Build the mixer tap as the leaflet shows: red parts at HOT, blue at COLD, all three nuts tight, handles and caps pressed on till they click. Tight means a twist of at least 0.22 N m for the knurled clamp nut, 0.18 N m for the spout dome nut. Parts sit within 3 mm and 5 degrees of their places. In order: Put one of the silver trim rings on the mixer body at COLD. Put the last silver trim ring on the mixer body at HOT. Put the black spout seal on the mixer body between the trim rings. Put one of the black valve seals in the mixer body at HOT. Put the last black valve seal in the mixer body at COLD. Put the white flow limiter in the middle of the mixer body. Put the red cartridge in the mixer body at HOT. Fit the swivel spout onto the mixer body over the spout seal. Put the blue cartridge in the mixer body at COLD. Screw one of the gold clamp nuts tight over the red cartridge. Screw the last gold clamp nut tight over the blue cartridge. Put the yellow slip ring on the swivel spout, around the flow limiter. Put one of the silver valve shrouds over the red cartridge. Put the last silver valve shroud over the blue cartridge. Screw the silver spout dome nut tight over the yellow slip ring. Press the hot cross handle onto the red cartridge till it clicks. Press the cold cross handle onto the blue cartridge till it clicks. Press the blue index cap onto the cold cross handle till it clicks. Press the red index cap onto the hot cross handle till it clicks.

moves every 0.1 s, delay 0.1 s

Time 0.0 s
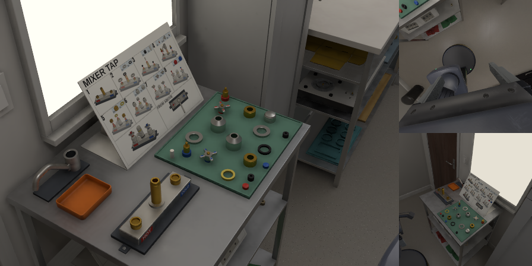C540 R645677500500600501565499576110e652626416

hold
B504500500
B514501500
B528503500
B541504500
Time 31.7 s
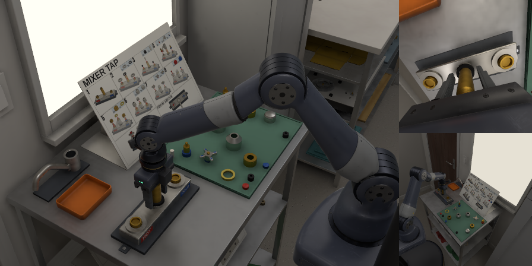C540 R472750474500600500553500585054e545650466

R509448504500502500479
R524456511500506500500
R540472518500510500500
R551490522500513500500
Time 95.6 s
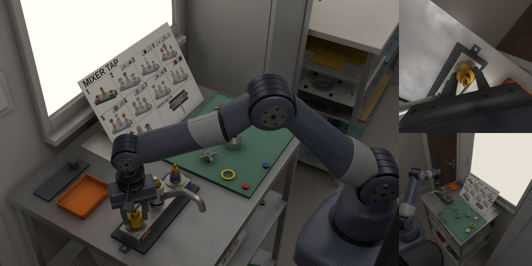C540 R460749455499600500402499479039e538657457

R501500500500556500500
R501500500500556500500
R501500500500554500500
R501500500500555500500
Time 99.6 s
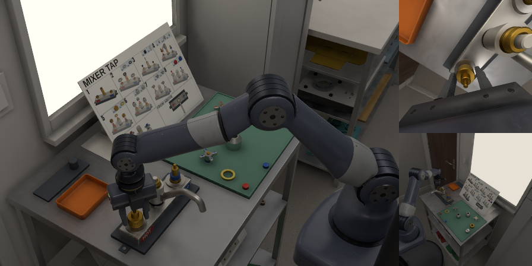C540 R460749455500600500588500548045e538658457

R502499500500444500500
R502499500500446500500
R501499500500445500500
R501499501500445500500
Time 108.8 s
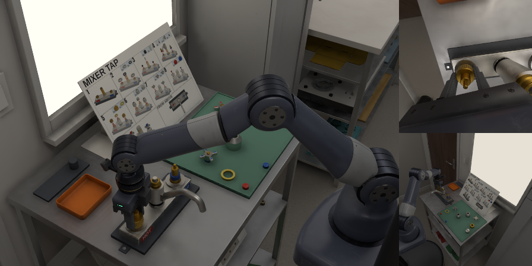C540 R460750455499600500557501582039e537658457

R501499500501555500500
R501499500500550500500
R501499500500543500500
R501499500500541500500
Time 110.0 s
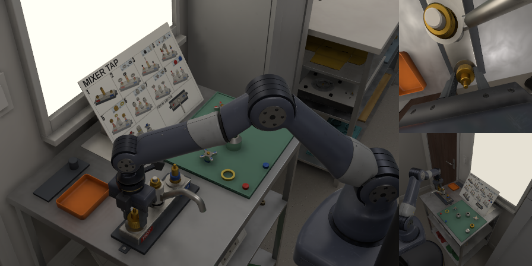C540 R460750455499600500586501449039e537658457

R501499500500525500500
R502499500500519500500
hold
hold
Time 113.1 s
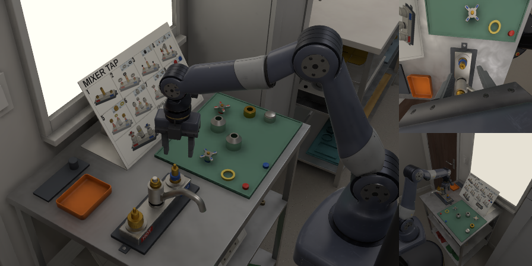C540 R489728497499600500599501488055e562638472

R535504551500468500500
R535506551500468500500
R535508550501469499500
R534509550501469499500
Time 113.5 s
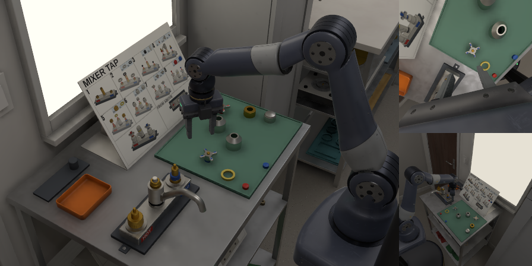C540 R504730519499600500594501535055e570635480

R533510549500469500500
R534511550500469500500
R534513551501469500500
R533514549501470500500
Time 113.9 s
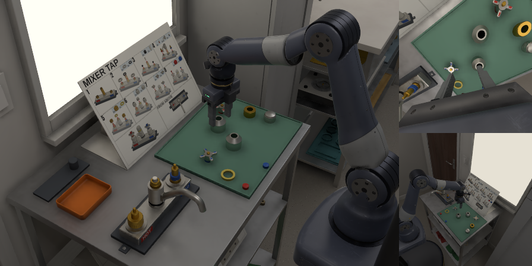C540 R519735541499600500568501573055e573637489

R534515549501470500500
R533516548501470500500
R532518549501470500500
R530519545501472500500
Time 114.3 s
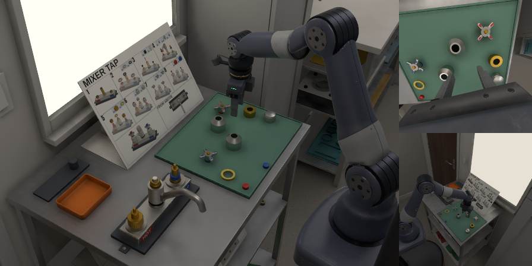C540 R533742562499600500530500596055e576641501

R527519539501475500500
R522518531501480500500
R514515521501487500500
R509513512501492500500
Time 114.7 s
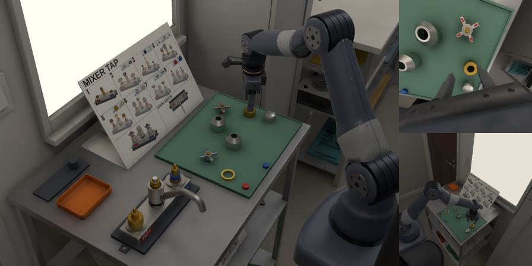C540 R545751579499600501494499600055e578649514

R504507505
R502502501500499499500
hold
R500499499500500500500
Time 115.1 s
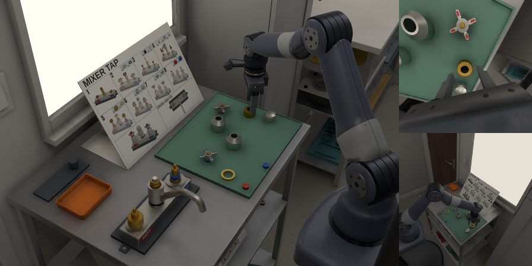C540 R545753580500600501491499600055e578651516

hold
R500502499
R500506499
R500512499
R500515499
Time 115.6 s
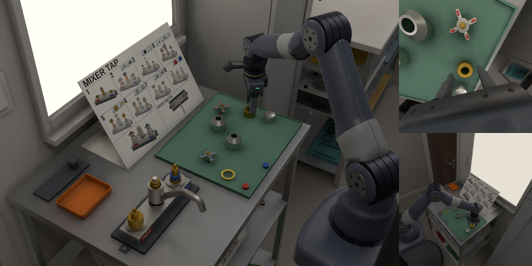C540 R545755580500600501491499600055e578651516

R500513499
R500508499
R500504499
hold
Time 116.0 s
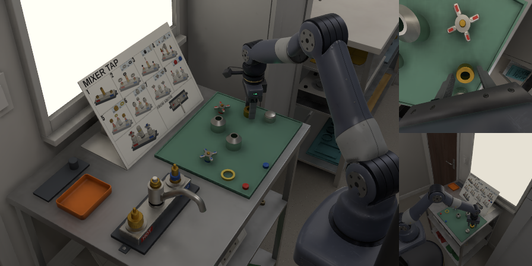C540 R545761580500600501491499600055e577654518

hold
R501499499500500500468
hold
R501499500
hold
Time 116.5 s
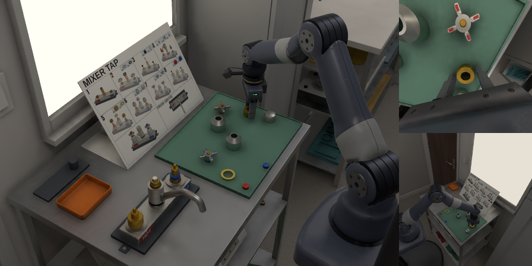C540 R545761580500600501491499600045e577654518

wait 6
R500499499
hold
hold
R500499499
hold
R499498498500499500500
R496491493500495500500
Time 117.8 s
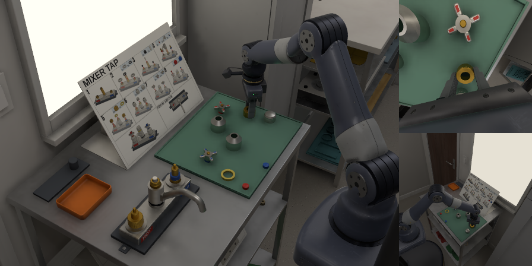C540 R545761580500600501491499600039e576654518

R491483485500488500500
R482478471500477500500
R473476459500467500500
R469478453500462500500
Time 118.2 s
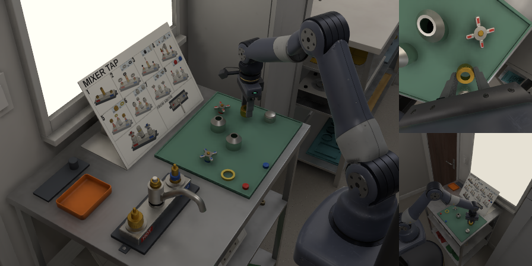C540 R540755573500600501472499596039e576649513

R468480453500460500500
R468482452500459500500
R468483451499460500500
R467483451499460500500
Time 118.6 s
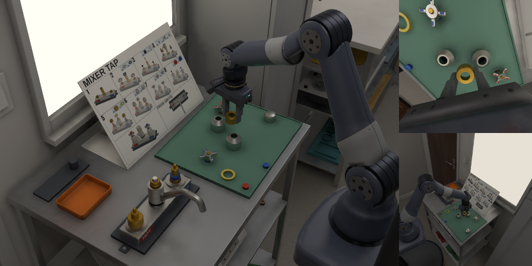C540 R526746553500600501423499563039e572642499

R467484453500460500500
R468485452500460500500
R467485451499459501500
R467486452499460501500
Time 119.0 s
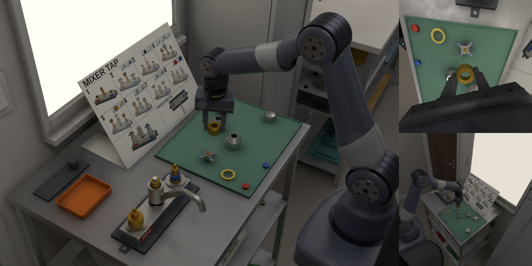C540 R511740532500600502400500508039e569638487

R468488453499461500500
R468489453500461500500
R469490454500461500500
R473493460499466501500
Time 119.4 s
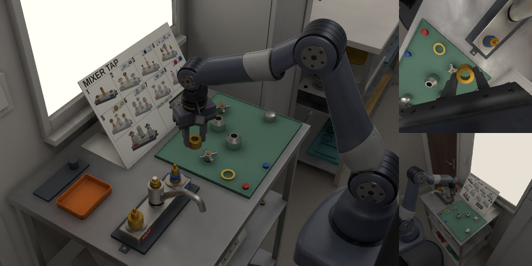C540 R494734508500600502418501443039e563638476

R478497467499472501500
R484500477499480500500
R490503485499487500500
R496503493
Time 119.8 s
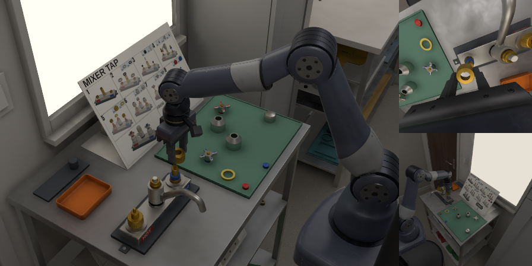C540 R485733496499600501444500417039e559640473

R500500498500498500500
hold
R501499500
hold
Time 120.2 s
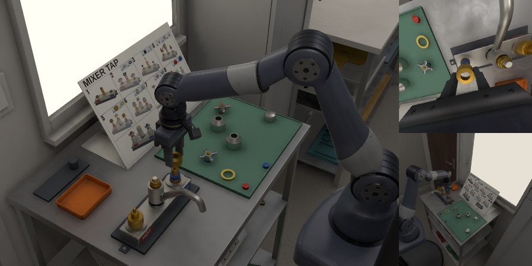C540 R484734494500600500449500414039e558640473

R501501501
R502504501
R502510501
R501516500
R501522500
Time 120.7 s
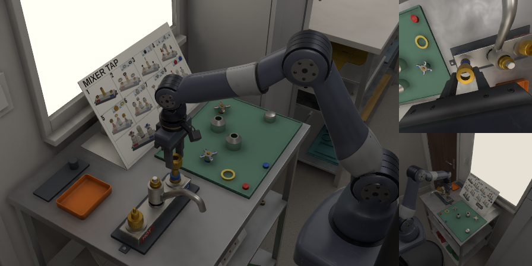C540 R484736494500600500448500414039e557641473

R502524500
R502520500500500501500
R501513500
R501508500
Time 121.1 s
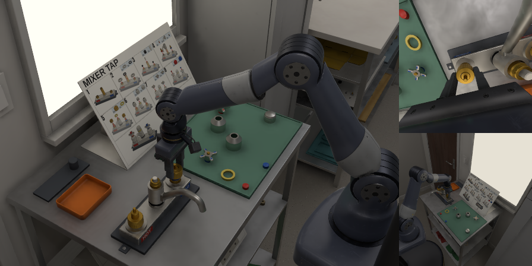C540 R484746494499600500448500414039e554644474

R501506500
hold
R501501500500504500500
R501501500500525500500
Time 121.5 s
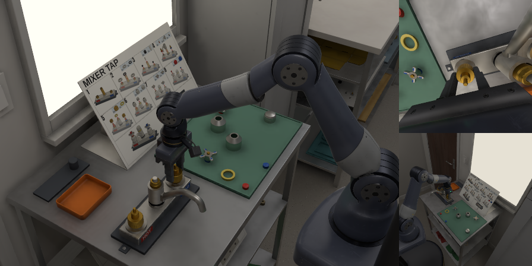C540 R484749494499600500448500414039e553645474

R502501500500547500500
R502501500500557500500
R502501500500559500500
R502501500500560500500
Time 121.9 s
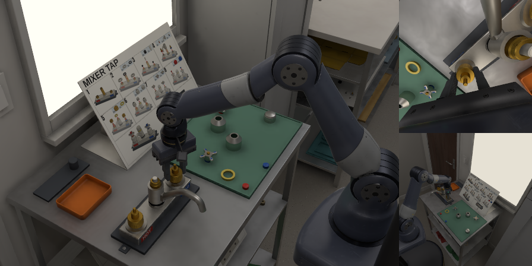C540 R484749494499600501410499456039e553645474

R501501500500560500500
R501501500500559500500
R501501500500560500500
R501501500500560500500
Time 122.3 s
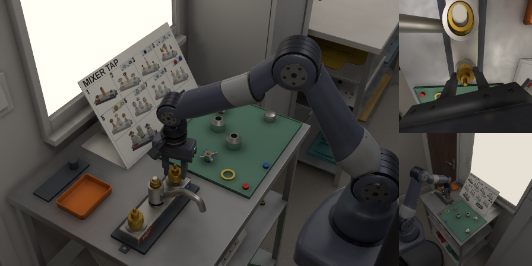C540 R484749494499600500409499541039e553645474

R501501500500560500500
R501501500500559500500
R501501500500560500500
R501501500500559500500
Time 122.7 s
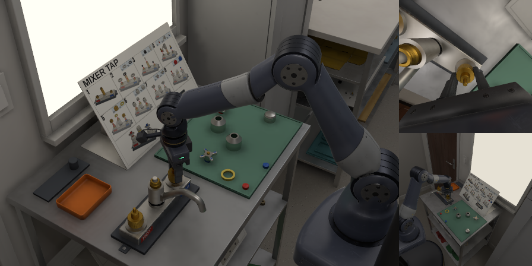C540 R484749494499600500486500599039e553645474

R501501500500559500500
R501501500500559500500
R501501500500559500500
R501501500500560500500
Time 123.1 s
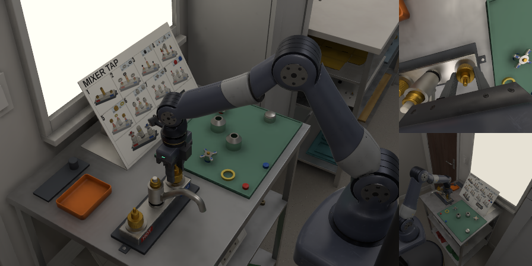C540 R484749494499600500568500574039e553645474

R501501500500559500500
R501501500500560500500
R501501500500559500500
R501501500500560500500
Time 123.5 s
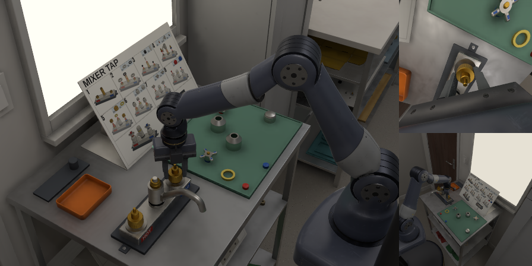C540 R484749494499600500600501494039e553645474

R501501500500559500500
R501501500500560500500
R501501500500559500500
R501501500500559500500
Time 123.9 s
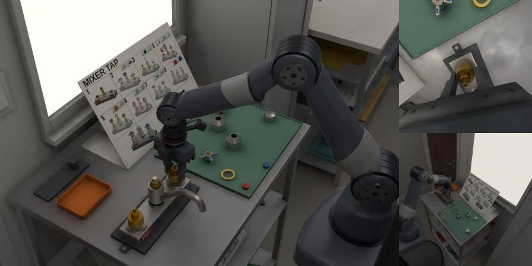C540 R484749494499600500558501419039e553645474

R501501500500555500500
R501501500500535500500
R501501500500513500500
R501501500500503500500
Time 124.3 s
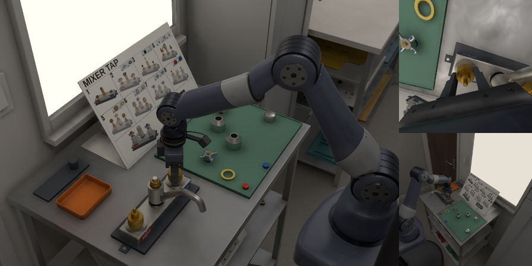C540 R484749494499600500499500400039e553645474

hold
hold
R501500500500500500510
R501500500500497500506
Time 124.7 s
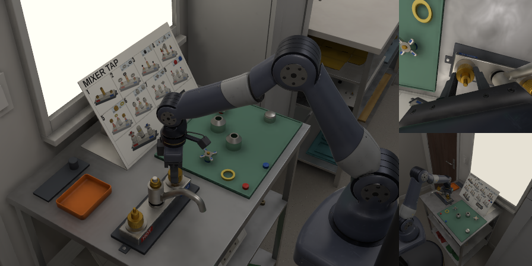C540 R484749494499600500498500400039e553645474

R501499500500478500500
R501499500500456500500
R501499500500447500500
R502499500500446500500
